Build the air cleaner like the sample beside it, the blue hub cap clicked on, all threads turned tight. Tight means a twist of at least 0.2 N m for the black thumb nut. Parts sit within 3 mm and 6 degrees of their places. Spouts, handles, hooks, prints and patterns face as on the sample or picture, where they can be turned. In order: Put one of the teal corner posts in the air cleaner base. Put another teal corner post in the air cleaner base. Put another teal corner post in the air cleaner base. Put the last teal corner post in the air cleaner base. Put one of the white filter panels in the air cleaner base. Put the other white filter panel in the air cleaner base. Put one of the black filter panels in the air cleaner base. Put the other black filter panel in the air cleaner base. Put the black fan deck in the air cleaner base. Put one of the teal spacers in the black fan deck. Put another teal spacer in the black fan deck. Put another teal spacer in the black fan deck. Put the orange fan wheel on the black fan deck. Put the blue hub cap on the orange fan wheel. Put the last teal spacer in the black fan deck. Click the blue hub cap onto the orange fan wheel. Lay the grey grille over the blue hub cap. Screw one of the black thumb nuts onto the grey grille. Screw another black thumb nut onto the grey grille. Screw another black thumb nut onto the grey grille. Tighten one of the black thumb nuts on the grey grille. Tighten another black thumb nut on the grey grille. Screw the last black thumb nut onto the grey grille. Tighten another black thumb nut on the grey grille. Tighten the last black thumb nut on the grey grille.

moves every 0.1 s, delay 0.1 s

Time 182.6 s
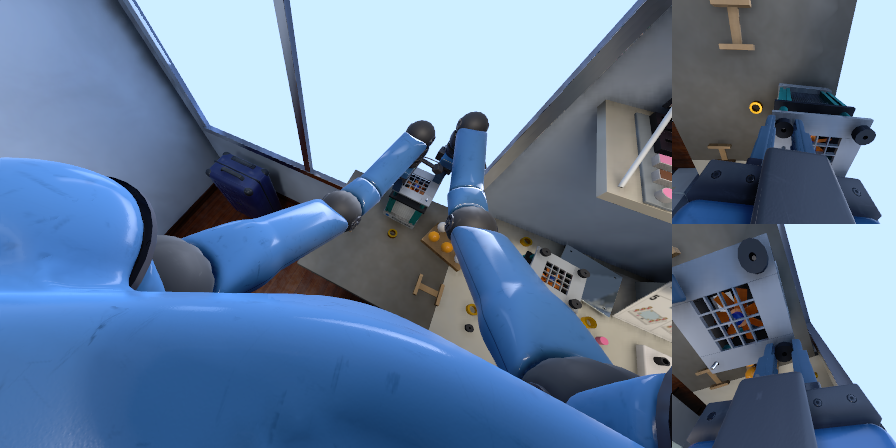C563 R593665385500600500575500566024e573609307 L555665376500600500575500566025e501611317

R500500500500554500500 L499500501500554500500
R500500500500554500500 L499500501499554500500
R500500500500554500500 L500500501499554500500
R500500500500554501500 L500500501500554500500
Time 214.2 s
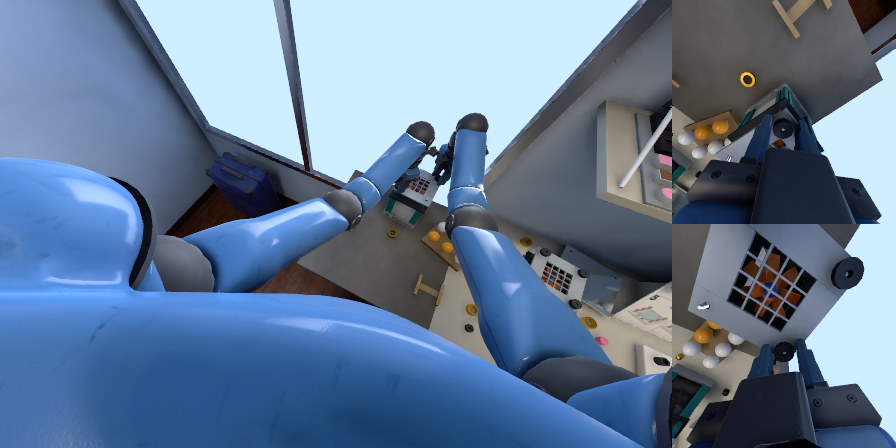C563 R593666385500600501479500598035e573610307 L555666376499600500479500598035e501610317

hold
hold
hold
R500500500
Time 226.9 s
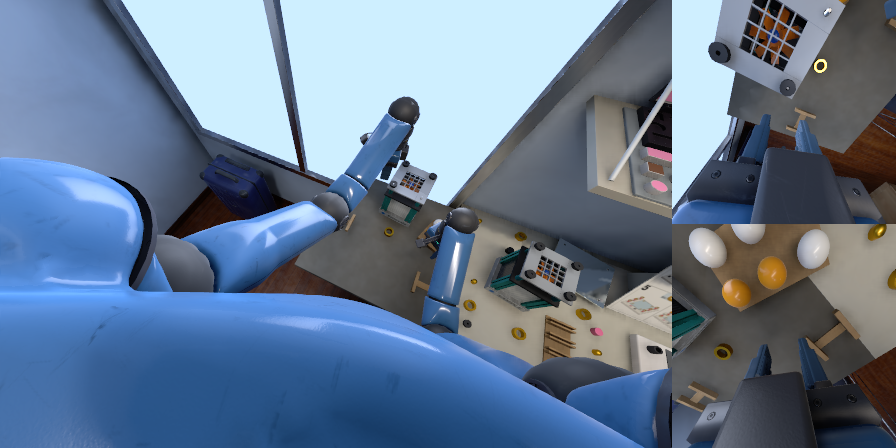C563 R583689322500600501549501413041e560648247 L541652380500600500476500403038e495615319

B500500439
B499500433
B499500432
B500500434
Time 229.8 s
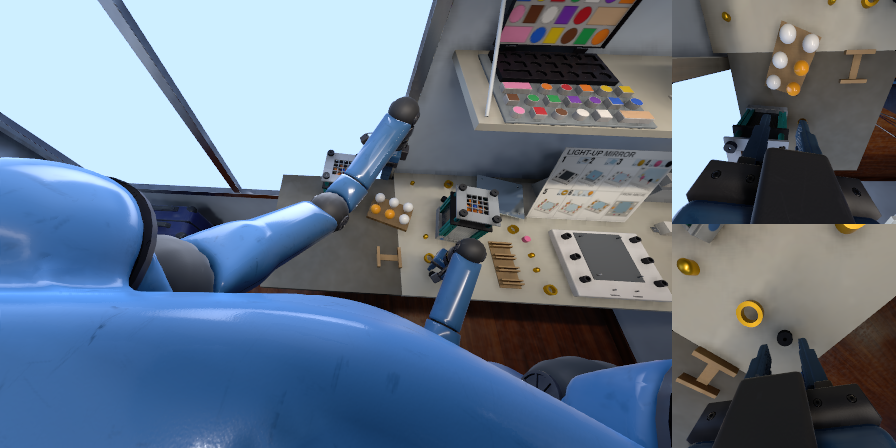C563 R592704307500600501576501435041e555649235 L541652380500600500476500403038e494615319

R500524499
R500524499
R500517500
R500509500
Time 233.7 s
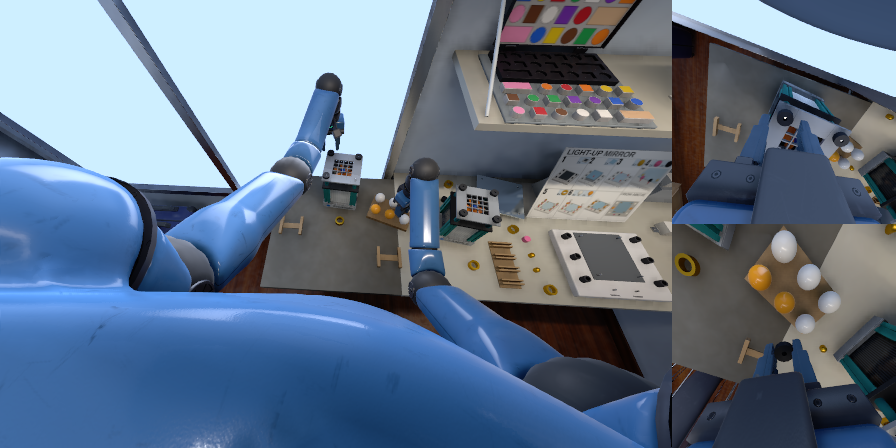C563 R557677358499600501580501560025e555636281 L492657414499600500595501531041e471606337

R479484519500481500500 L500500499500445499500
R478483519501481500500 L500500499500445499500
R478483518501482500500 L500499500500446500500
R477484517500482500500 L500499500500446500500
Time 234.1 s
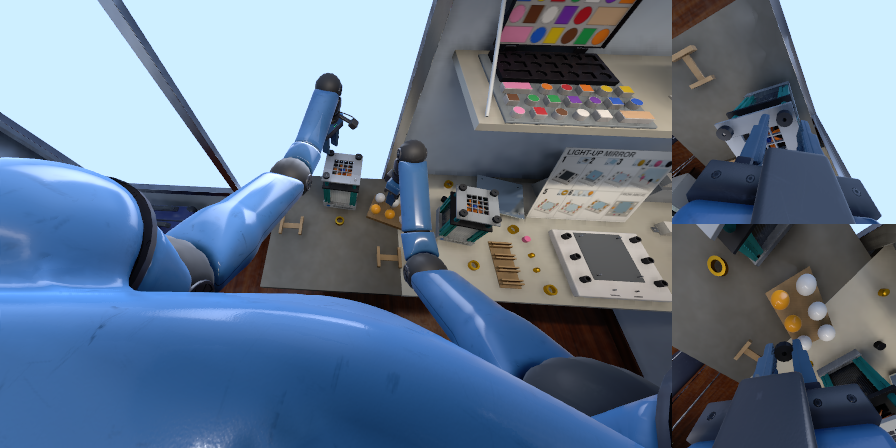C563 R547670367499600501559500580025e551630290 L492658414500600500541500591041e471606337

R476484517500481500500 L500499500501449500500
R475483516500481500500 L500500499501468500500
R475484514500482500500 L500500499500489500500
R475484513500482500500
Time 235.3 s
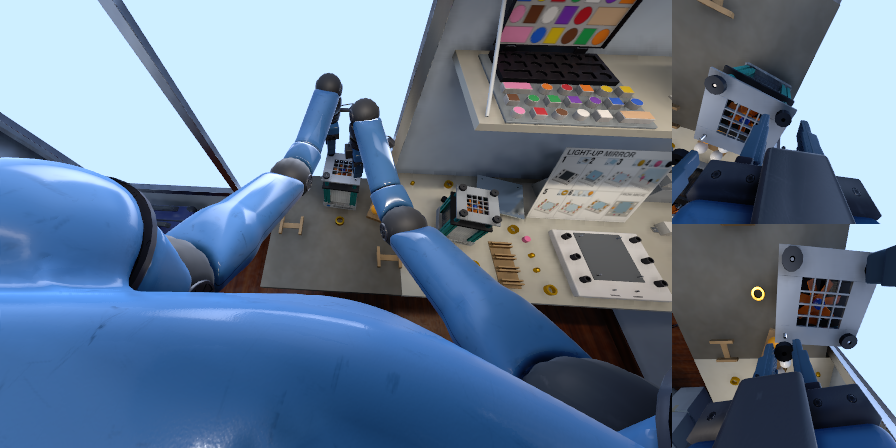C563 R516657383500600499485501599025e536610307 L492658414500600500483500598041e471606337

hold
hold
hold
hold
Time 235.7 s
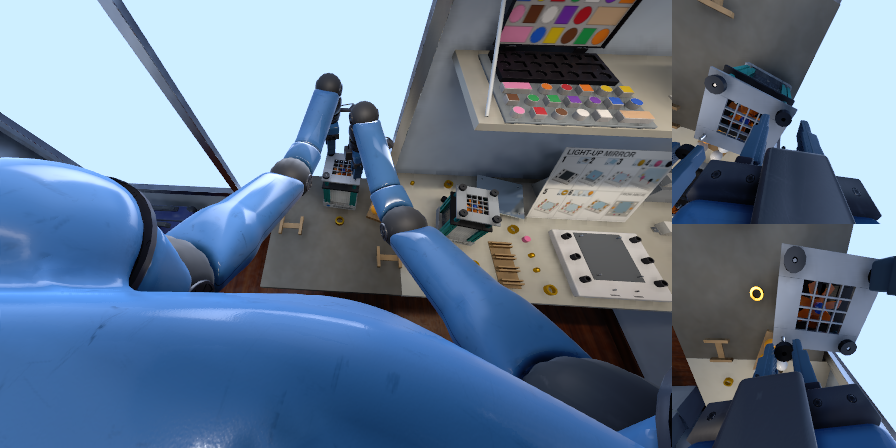C563 R516658384499600500482500598025e536610307 L492658414500600500483500598041e471606337

R501509499 L500509500
R502517498 L501518500
R502516499 L502518500
R501510500 L501513500500500500477
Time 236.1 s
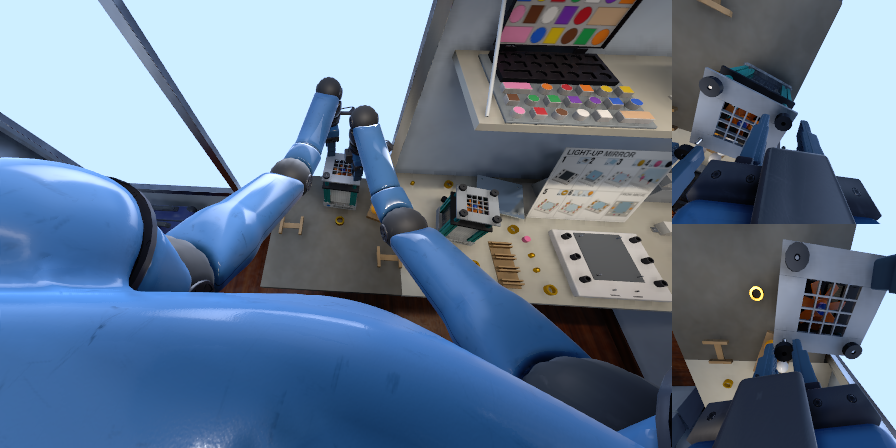C563 R516662383499600500482500598025e537611306 L492663414500600500483500598041e471606337

R500507499 L500506500
R500508499 L500501500
L500500500
R501502500499500499500
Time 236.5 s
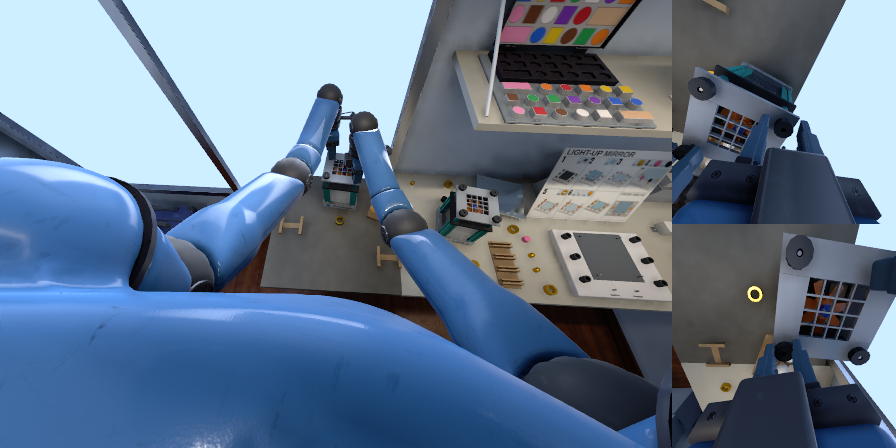C563 R516666383499600501482499598024e537611306 L492665414500600500483500598031e472606337

hold
hold
hold
L500500500500500500504
hold
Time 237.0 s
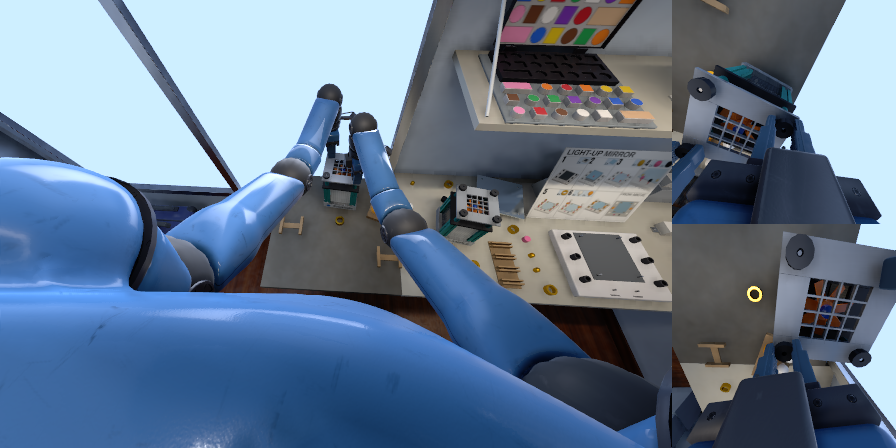C563 R516666383499600500482500598024e537611306 L492665414500600500483500598025e472606337

hold
R501501500500522500500 L500500500500522500500
R500501500499544500500 L500500500500544500500
R500500500499551500500 L500500500500551500500
R500500500500552500500 L500500500500551500500
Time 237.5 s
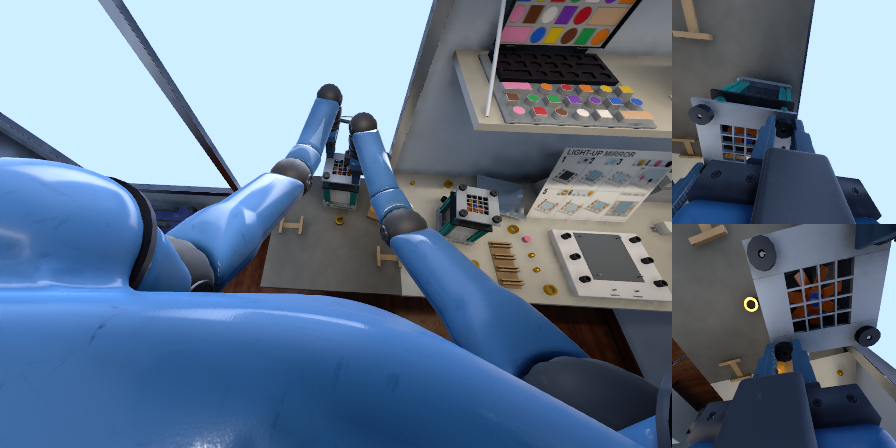C563 R516666383500600500533500594024e536611306 L492665415500600500534500594025e471606337

R500500500499553500500 L501501500500552500500
R500500500499552500500 L500501500500552500500
R500500500500552500500 L500501499499552500500
R500500500500552500500 L500501500499552500500
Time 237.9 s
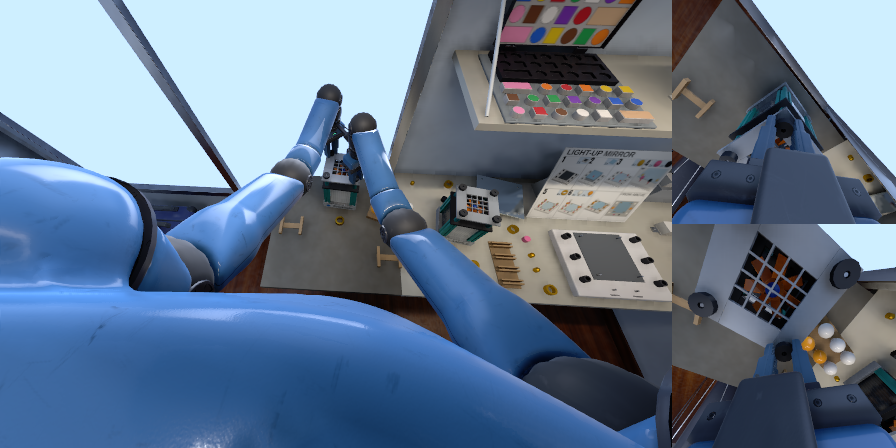C563 R516666383500600500590500543024e536611306 L492665415500600500591500542024e471606337

R500500501499552500500 L500501500500552500500
R500500501500552500500 L500501500500552500500
R500500501500552500500 L500501499500552501500
R501500501500552500500 L499501499500551500500
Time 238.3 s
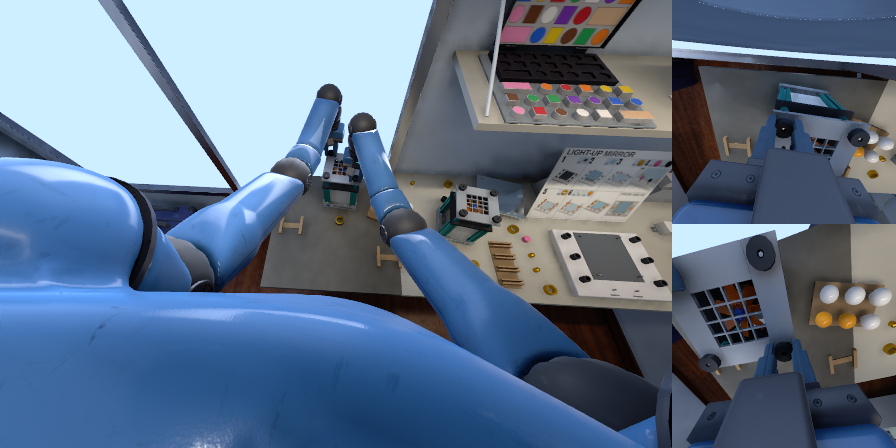C563 R516666383500600500594500466024e536611306 L492665415500600501594500465024e471606337

R501500501500552500500 L499501499499552500500
R501500500500552500500 L499501500500552501500
R501500500500552500500 L499501500500551501500
R501499500499552500500 L499501500500552501500
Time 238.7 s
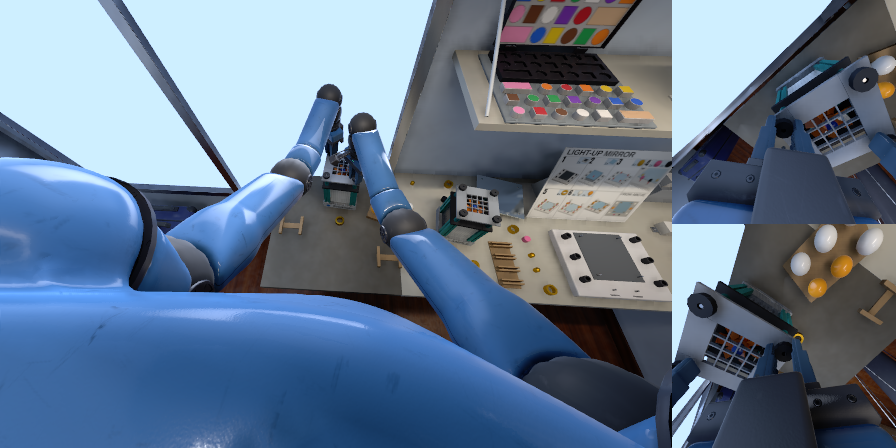C563 R516666383499600500542500409024e536611306 L493665414500600500542500409024e471606337

R501499500500552500500 L499501500500552501500
R501499500500552500500 L499501500500552501500
R501499500499552500500 L499501500500552500500
R501499500499548500511 L499501500500548500511
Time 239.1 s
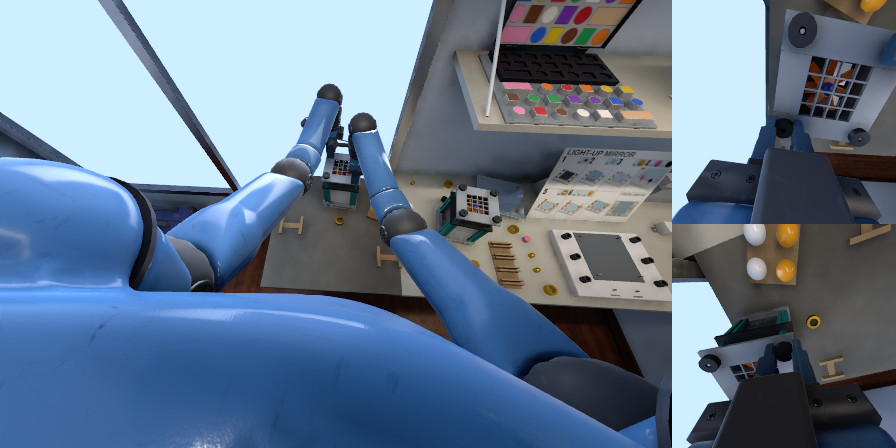C563 R516666383499600500465500406024e536611306 L493665414500600500465500406024e471606337

R501499499499530500500 L499501500500530501500
hold
R501499499499502500500
L499501500500500500500
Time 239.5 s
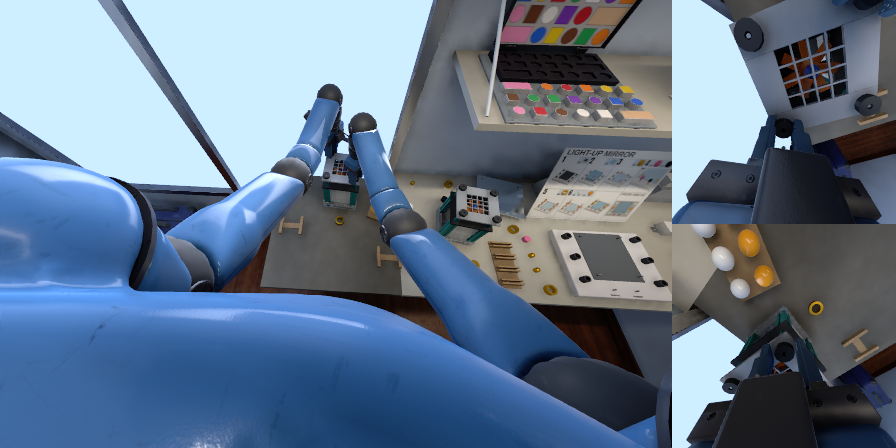C563 R516666383500600500441500419035e536611306 L492666414500600500441499419035e471606337

hold
hold
L500499500
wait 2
R500500500
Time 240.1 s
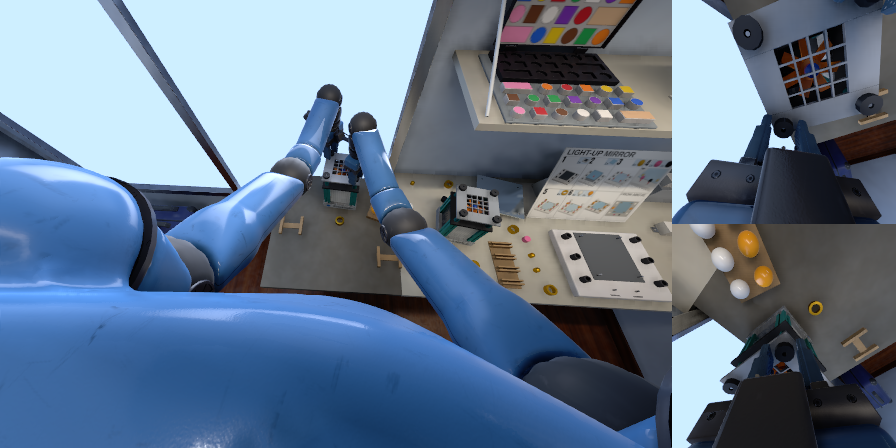C563 R516666383500600499441499419035e536611306 L492666414500600500441500419035e471606337

R500500500500496500500 L500499500501496500500
R500500500500478500500 L500500500501478500500
R500499500501459500500 L500500499500459500500
R500499500501450500500 L500499499500450500500
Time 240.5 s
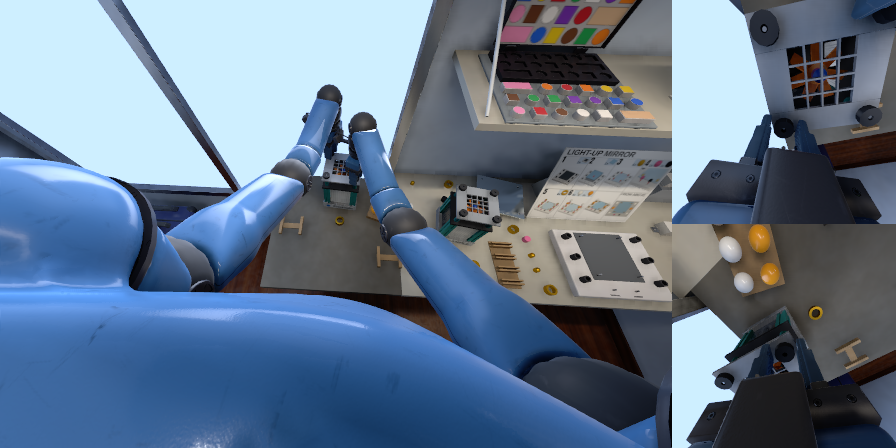C563 R516666383500600500470500405035e536611306 L492666414500600500470500405035e471606337

R500500499500448500500 L500499500500448500500
R500500499500448500500 L500500500500448500500
R500500500500448500500 L500500500500448500500
R500500500500448500500 L500500499500448500500
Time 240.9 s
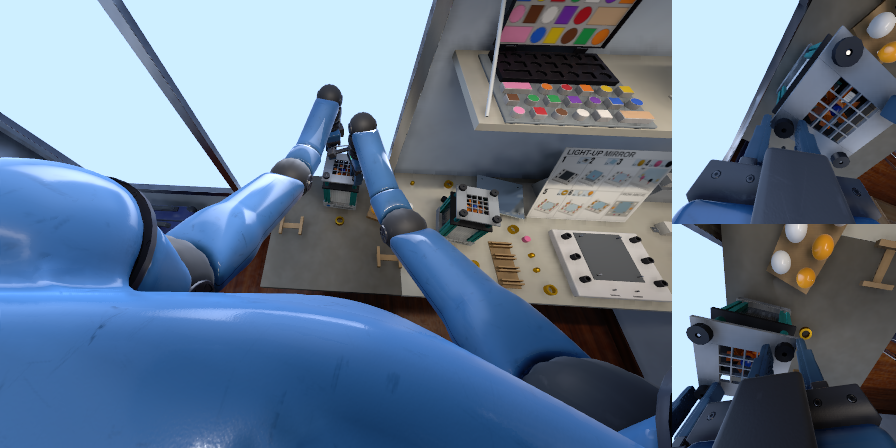C563 R516666383500600500547500412035e536611306 L492666414500600500547500412035e471606337

R500499500500448500500 L500499500500448500500
R500499499500448500500 L500499500500449500500
R500500499500448500500 L500499500500449500500
R500500499500448500500 L500500499500448500500
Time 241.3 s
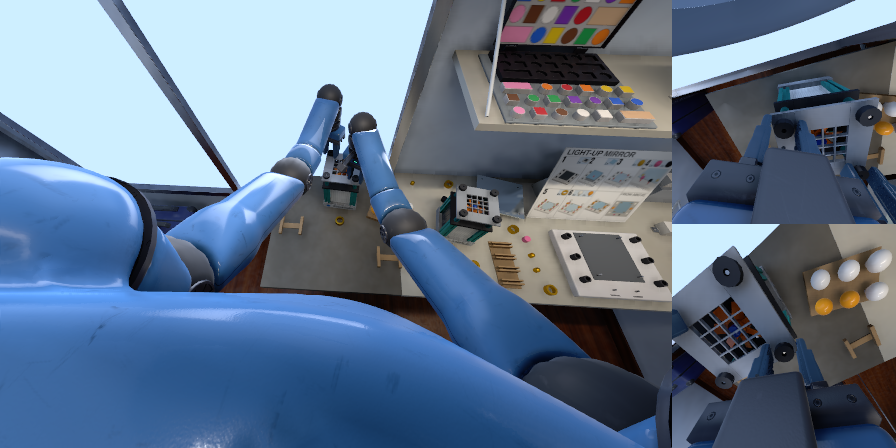C563 R516666383500600500596500471035e536611306 L492666414500600500596500470035e471606337

R500500500500449500500 L500500499501448500500
R500500500500449500500 L500500499501448500500
R500499500500448500500 L500500500500448500500
R500499500500448500500 L500499500500448500500
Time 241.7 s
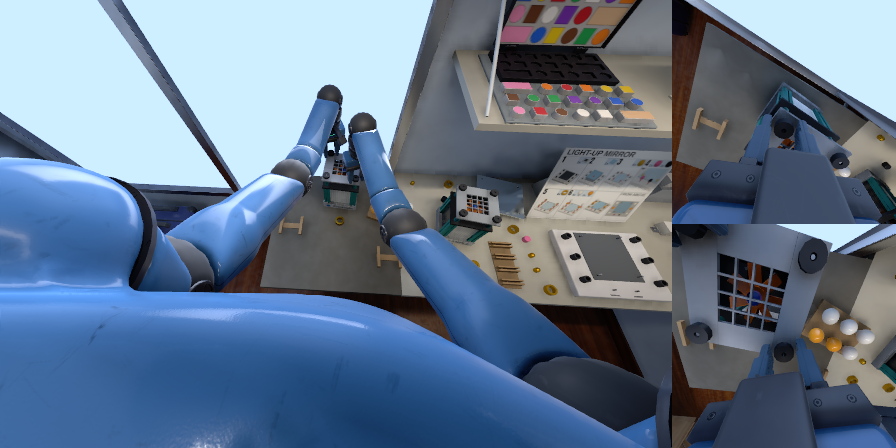C563 R516666383500600500588500547035e536611306 L492666414500600500588500547035e471606337

R500500500500448500500 L500499500500448500500
R500500499500448500500 L500500500500449499500
R500499499500448500500 L500499500500448500500
R500499500500449500500 L500500499500448500500
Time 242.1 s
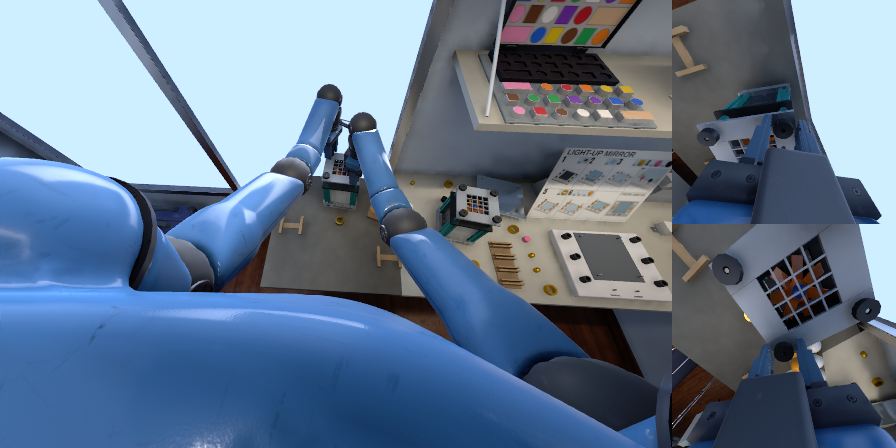C563 R516666383500600500528500596035e536611306 L492666414500600500528500596035e471606337

R500500500500452501500 L500500499501452500500
R500500500500470501500 L500500500500470500500
R500500499500490500500 L500499500500490500500
hold
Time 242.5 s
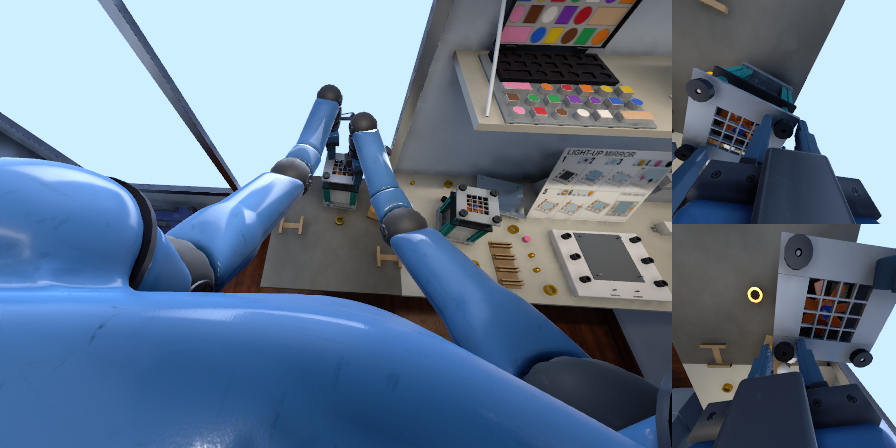C563 R516666383499600499482501598035e536611306 L492666414500600500482500598035e471606337

R500500500500500500484 L500500499500500500483
R500499500
hold
hold
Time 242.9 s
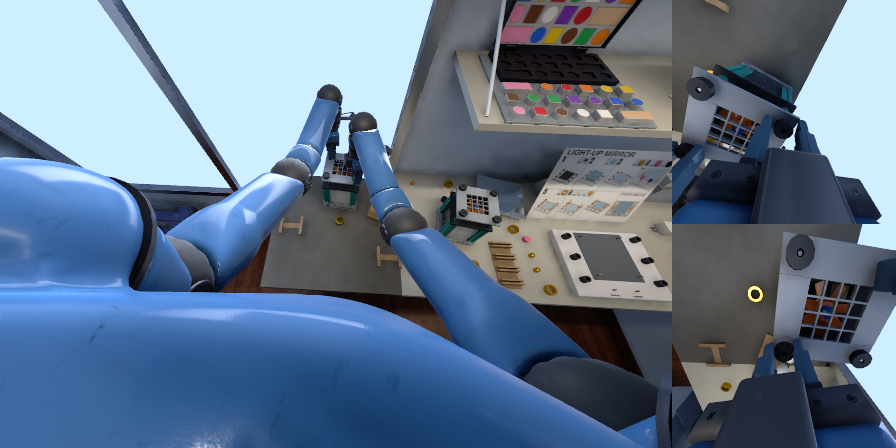C563 R516666383499600499482501598024e536611306 L492666414500600500482500598030e471606337

hold
hold
R500500500500500500494
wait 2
R500500500500522500500 L500500500500522500500
R500500500500544499500 L500500500500544500500
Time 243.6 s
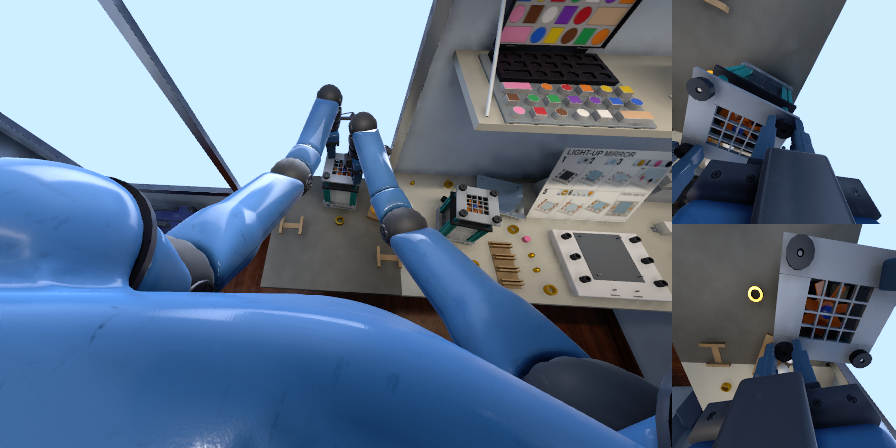C563 R516666383499600499487501599024e536611306 L492666414500600500487500599024e471606337

R500500500500551499500 L500500500500551500500
R500500500500552500500 L500500500500552500500
R500500500500552500500 L500500500500552500500
R500500500500552500500 L500500500500552500500
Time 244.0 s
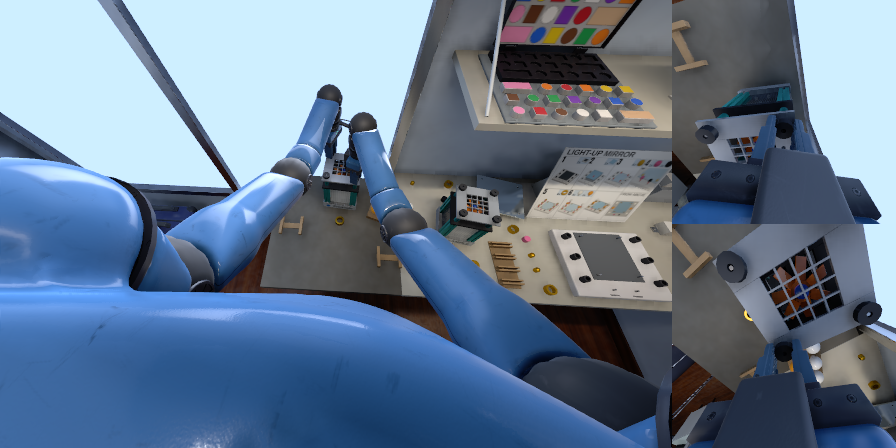C563 R516666383499600500560501580024e536611306 L492666414500600500560500580024e471606337

R500500500500552500500 L500500500500551500500
R500500500499552500500 L500500500500552500500
R500500500499551500500 L500500500500552500500
R500500500500551500500 L500500500500552500500
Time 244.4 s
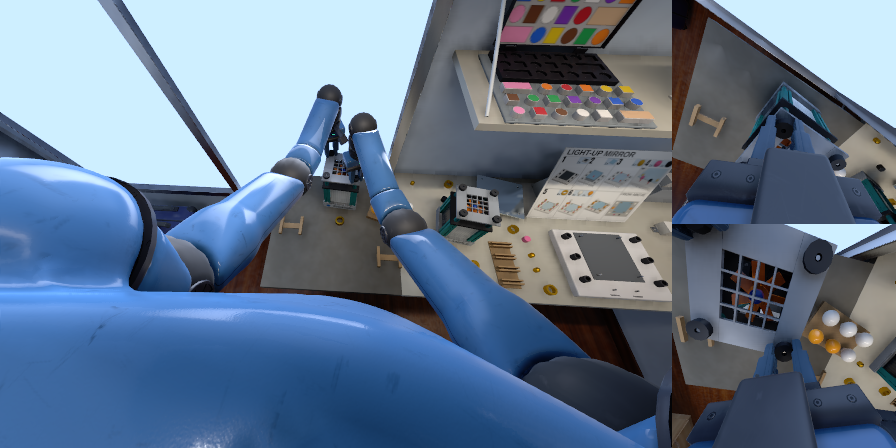C563 R516666383499600500599501514024e536611306 L492666414500600500599500514024e471606337

R500500500500552500500 L499500500500551500500
R500500500499552500500 L499500500500552500500
R501500500499552500500 L499500500500552500500
R501500500499552500500 L499500500500552500500
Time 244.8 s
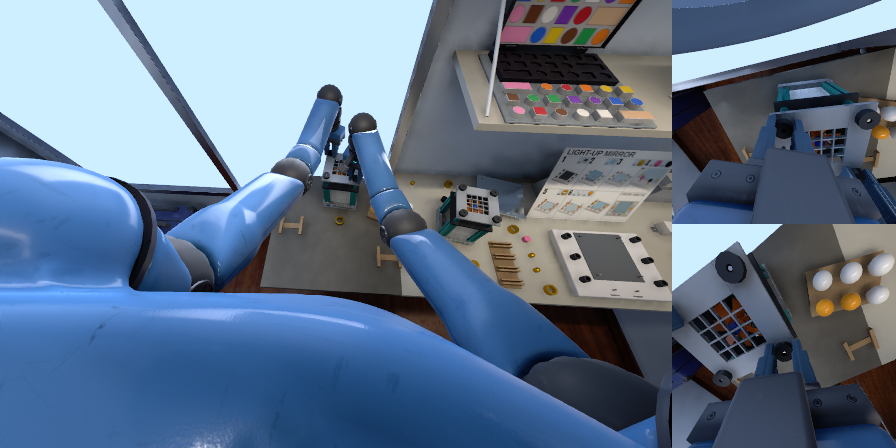C563 R516666383499600500580501440024e536611306 L492666414500600500580500439024e471606337

R501500500499552499500 L499500500500551500500
R501500500499552499500 L499500500500552500500
R501500500500552500500 L499500500500552500500
R501500500500552500500 L499500500500551500500
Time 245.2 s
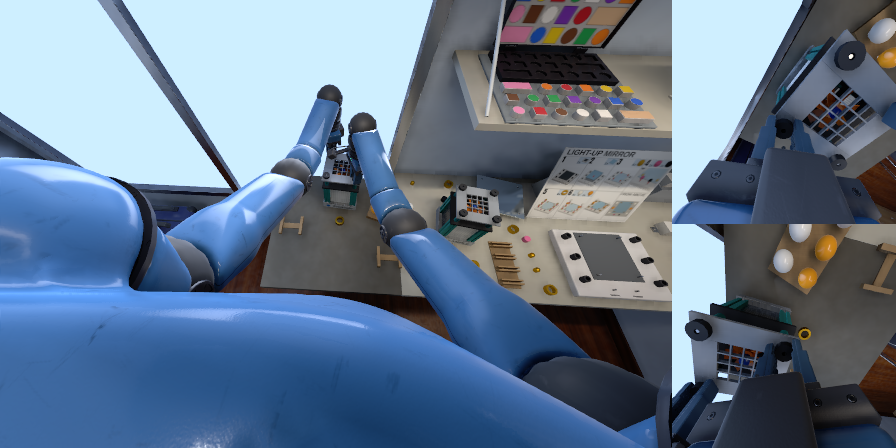C563 R516666383499600500514500401024e536611306 L492666414500600500513500401024e471606337

R501500500499552499500 L499500500500552500500
R501500500499548500511 L499500500500548500511
R501500499499530500500 L499500500500530500500
hold
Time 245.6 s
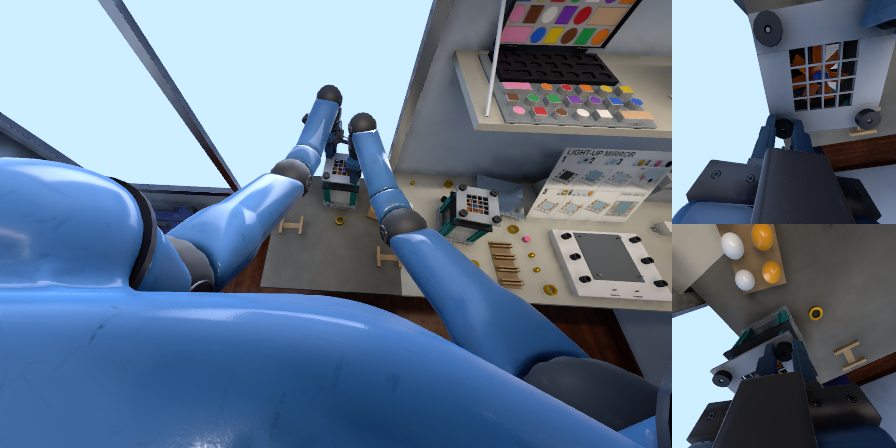C563 R516666383499600500445500417024e536611306 L493666414500600501445501417024e471607337

hold
hold
R499499500500500500500 L500499500
hold
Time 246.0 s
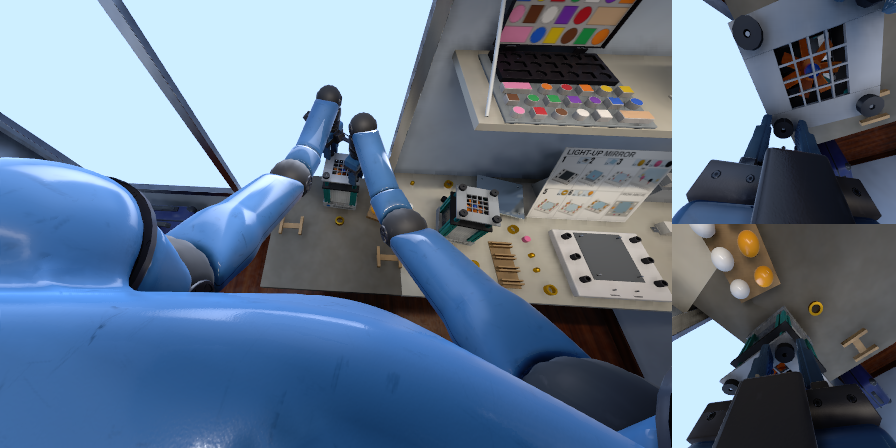C563 R516666383499600500441499419035e536611306 L492666414500600500441501419035e471607337

hold
hold
hold
R501500500500478500500 L500500500500479500500
R500500500500456500500 L500500500500457500500
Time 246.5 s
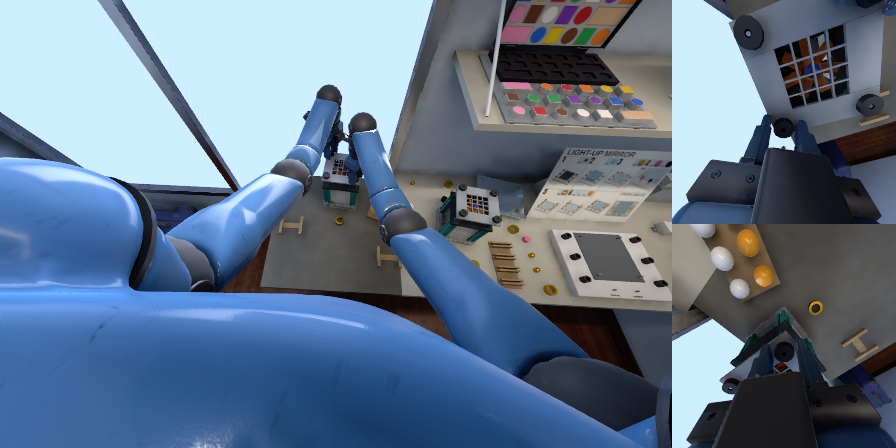C563 R516666383499600500445499417035e536611306 L492666414500600500445500416035e471607337

R500500500500449500500 L500499499500449500500
R500499500501449500500 L500499499500448500500
R500499499501448500500 L500500499500448500500
R500500499500448500500 L500500500500448500500
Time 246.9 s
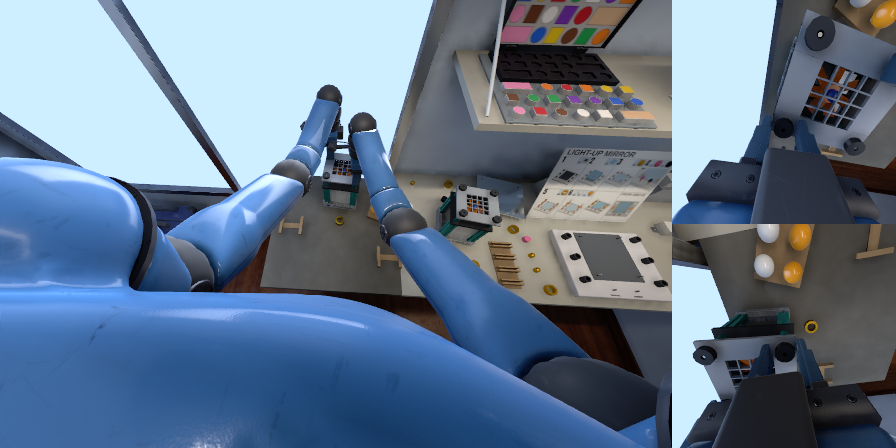C563 R516666383500600500519500402035e536611306 L492666414500600500519500402035e471607337

R500500499500448500500 L500499500500448500500
R500499500500448500500 L500499500500448500500
R500500500500448500500 L500500500500448500500
R500500500500448500500 L500500500500448500500
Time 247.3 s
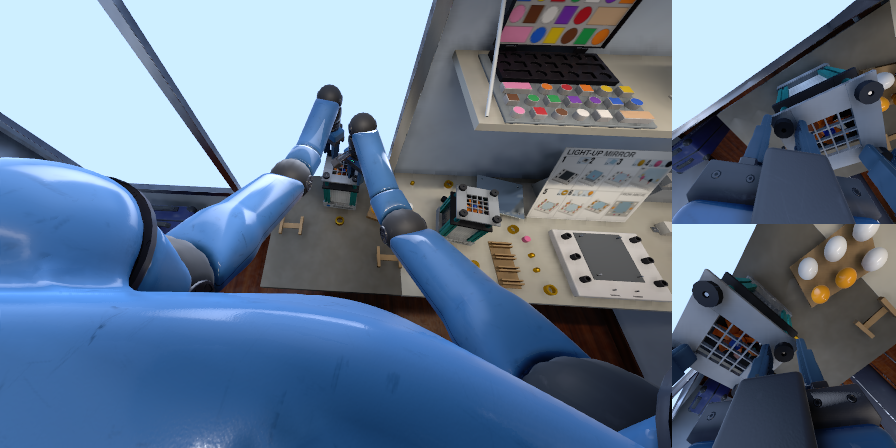C563 R516666383500600500583500444035e536611306 L492666414500600500583500444035e471606337

R500500499500448500500 L500499499500448500500
R500499500500449500500 L500499499500449500500
R500499500500449500500 L500500500500449500500
R500500500500448500500 L499500500500448500500
